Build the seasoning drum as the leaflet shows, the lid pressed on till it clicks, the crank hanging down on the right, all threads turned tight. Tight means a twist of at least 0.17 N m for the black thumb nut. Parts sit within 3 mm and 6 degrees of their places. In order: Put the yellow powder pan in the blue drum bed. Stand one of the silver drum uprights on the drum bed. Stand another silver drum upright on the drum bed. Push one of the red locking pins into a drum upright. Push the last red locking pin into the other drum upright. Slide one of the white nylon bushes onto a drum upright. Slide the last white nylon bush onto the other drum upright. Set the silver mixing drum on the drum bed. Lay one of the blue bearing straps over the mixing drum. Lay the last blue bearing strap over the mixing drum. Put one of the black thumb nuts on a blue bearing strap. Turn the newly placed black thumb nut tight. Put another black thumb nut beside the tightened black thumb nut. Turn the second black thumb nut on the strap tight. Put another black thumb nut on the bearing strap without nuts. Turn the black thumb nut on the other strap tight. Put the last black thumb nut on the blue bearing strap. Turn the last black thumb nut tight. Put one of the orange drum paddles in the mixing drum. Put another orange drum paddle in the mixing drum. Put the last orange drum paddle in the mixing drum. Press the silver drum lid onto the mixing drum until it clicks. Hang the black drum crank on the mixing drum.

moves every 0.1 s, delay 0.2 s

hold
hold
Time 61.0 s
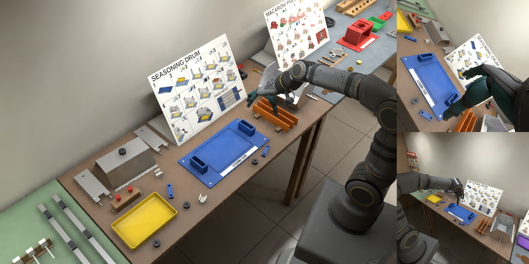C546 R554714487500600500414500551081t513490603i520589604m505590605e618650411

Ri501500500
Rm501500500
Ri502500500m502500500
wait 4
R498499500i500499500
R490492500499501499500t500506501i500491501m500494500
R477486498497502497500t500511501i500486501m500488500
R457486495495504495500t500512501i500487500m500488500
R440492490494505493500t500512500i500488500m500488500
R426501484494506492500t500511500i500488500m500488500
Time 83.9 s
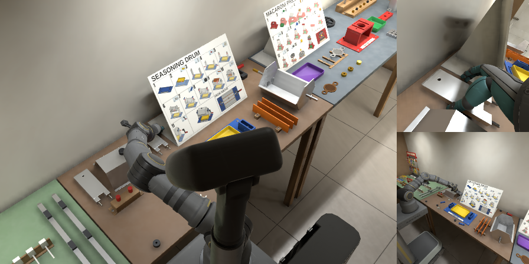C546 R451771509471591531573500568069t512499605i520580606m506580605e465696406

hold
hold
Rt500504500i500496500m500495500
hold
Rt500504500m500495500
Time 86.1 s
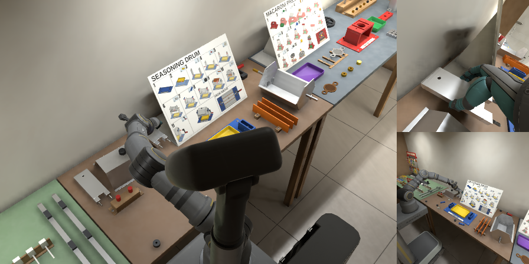C546 R451759507473593525568500573052t512508605i520572605m506572605e468687404

R494459454487476479500
R494465453488475478500t504534492
R494470453490475477500
R494474452491475476500
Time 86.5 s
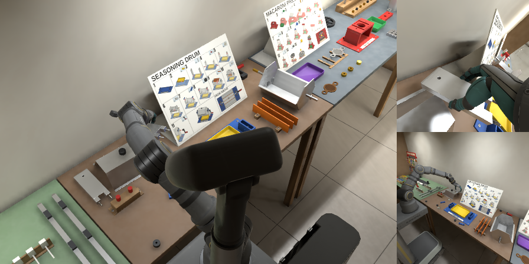C546 R450744495488599507549499587052t512508605i520572605m506572605e473674397

R494477452493475475500
R494480451495476475500
R494483453496477476500
R495486457497479478500
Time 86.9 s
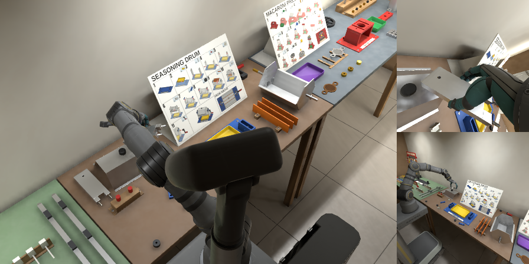C546 R449736480512599498525499597052t513507605i520572605m506572605e476667389

R496489467498483483500
R498493480
hold
R500498497500498498500
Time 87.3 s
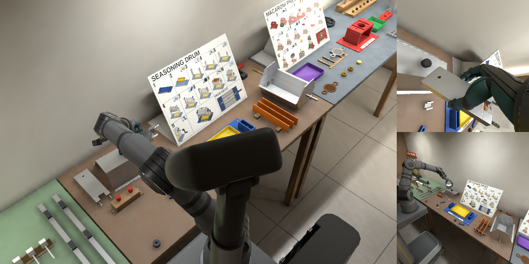C546 R448731466535594500502500600052t514507605i520572605m506572605e479663381

hold
hold
hold
B500497500
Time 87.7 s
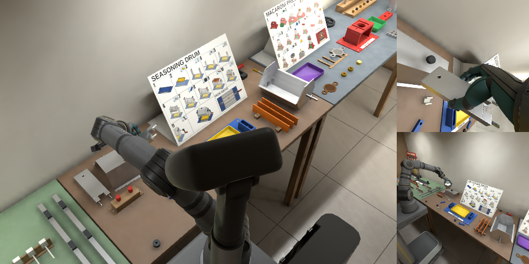C546 R447731464539592501497500600052t514507605i520572605m506572605e480662379

B500489500
B500477500
B500464500
B500453500
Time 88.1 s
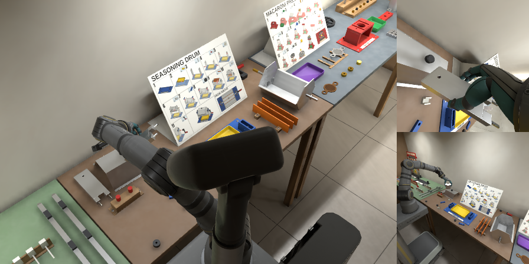C546 R449731465540592502497500600052t514507605i520572605m506572605e481662380

B500444501
B500437501
B500432501
B500430500
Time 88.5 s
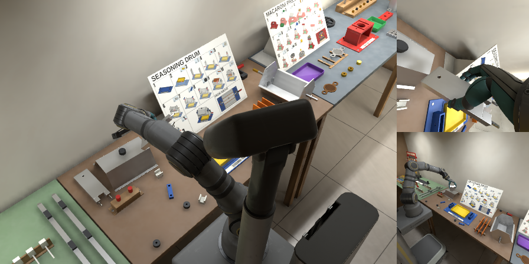C546 R464731479539592502497500600052t514507605i520572605m506572605e494662392

B500431501
B500434501
B500440501
B500447500
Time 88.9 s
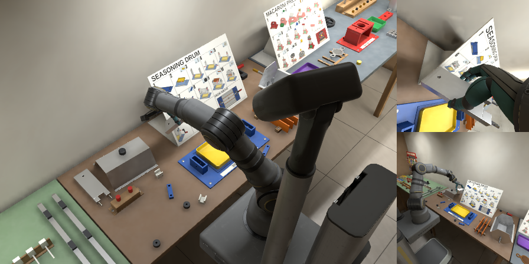C546 R484731498539592502496500600052t514507605i520572605m506572605e514662411

Rt501534492 B500457500
B500469500
R499498499 B500482500
hold
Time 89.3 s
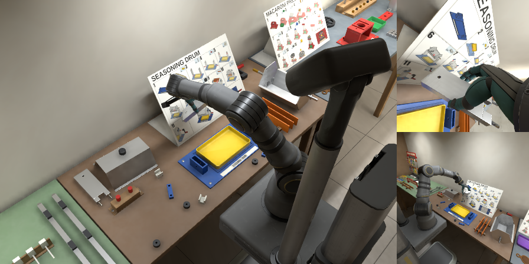C546 R499731513539592501496500600052t514507605i520572605m506572605e530662427

hold
hold
hold
hold
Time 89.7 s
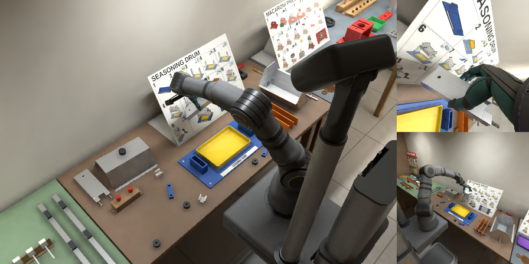C546 R500731514539592502496500600052t514507605i520572605m506572605e533662430

R500497491501496496500
R498496480502491491500
R497495467503486485500
R497494458503482481500
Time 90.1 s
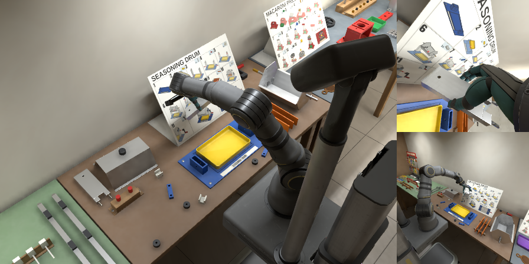C546 R500730513541591503495499600052t514507605i520572605m506572605e533662429

R497494453504480479500t500534492
R497494450505479478500
R496497448506478478500
R496500446507478478500
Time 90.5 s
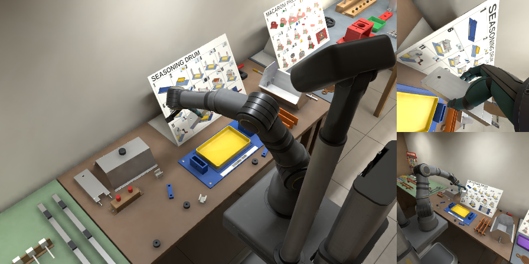C546 R500729501556582515476499597052t513507605i520572605m506572605e536659423

R495505444509478478500
R496511443510478479500
R496520445511479481500
R497528450511480483500
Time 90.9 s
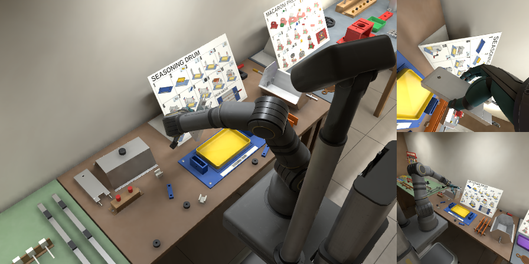C546 R499729485567565536454499589052t513507605i521572605m506572605e541657416

R498534462510483486500
R499535474508486489500
R500527486505491493500
hold
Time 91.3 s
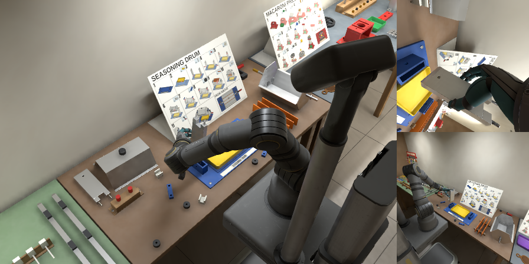C546 R497736471568547556436499577052t513507605i521572605m506572605e540659408

hold
hold
hold
hold
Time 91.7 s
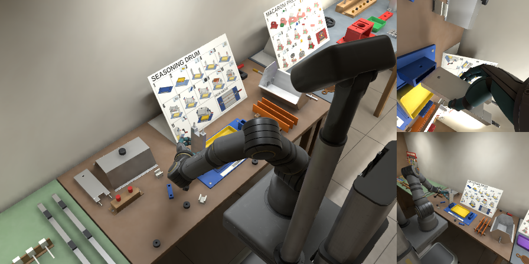C546 R497742469566542562432500573052t513507605i521572605m506572605e536662404

Rt503533492i498483498
hold
hold
Rt500534492
Rt498534492
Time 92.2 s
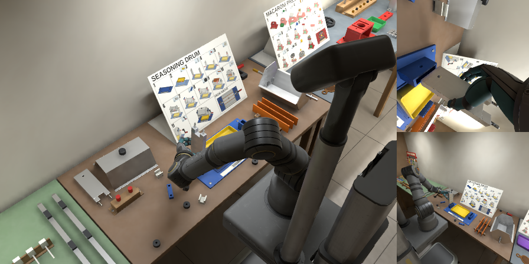C546 R497742469566543562432500573052t515507605i520572605m506571605e536662404

Rt497534492
hold
hold
hold
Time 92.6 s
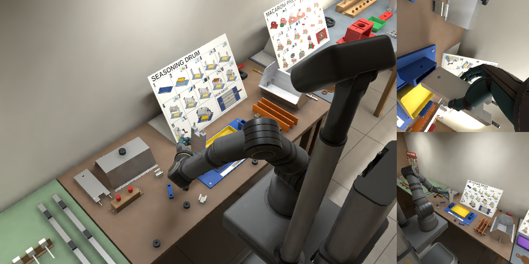C546 R497742469566543562432500573052t512507605i520572605m506572605e536662404

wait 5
R501500501501500500500
R501503502502500499500
R501505502504501499500
R501507502504501499500
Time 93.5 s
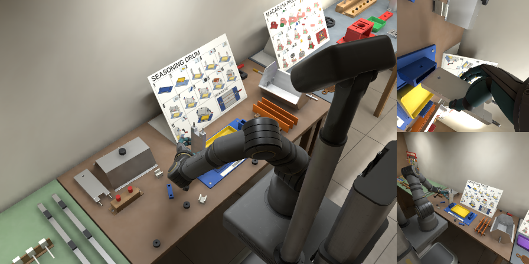C546 R497742469566543562432500573052t511507605i520572605m506572605e536662404

R501507502
R501507501
R501507501
R500507501
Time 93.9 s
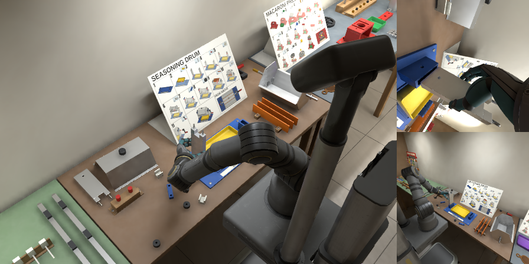C546 R497744469567539563432498574052t511507605i520572605m506572605e534665402

R500507501
R500507501
R500507501
R500507501
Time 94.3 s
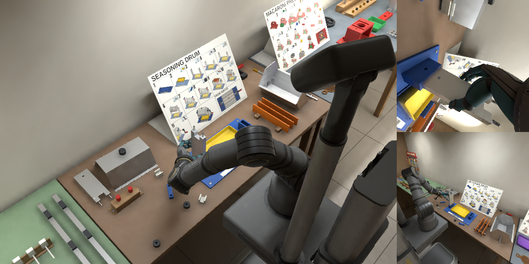C546 R498746469567539563432498574052t511507605i520572605m506572605e532666401

R501507501
R501507501
R501507501
R500507501
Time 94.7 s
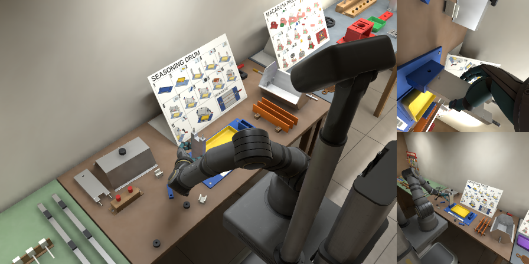C546 R497749469567539563432498574052t511507605i520572605m506572605e531668401

R500507501
R500507501
R500507500
R500508500
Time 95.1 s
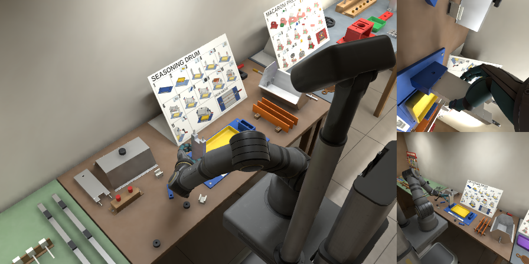C546 R498751469567539563432498574052t511507605i520572605m506572605e529669400

R501508501
R501506501
R501504501
hold
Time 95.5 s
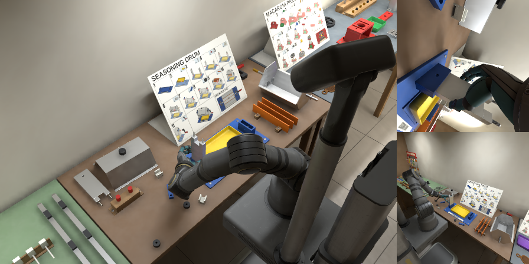C546 R497754469567539563432498574052t511507605i520572605m506572605e528671399

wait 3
Rt503519498i499491499m500489498
Rt500502500i500499500m500499500
Rt500499500i500501500m500501500
Rt500499500i500501500m500501500
Rt500499500i500502500m500502500
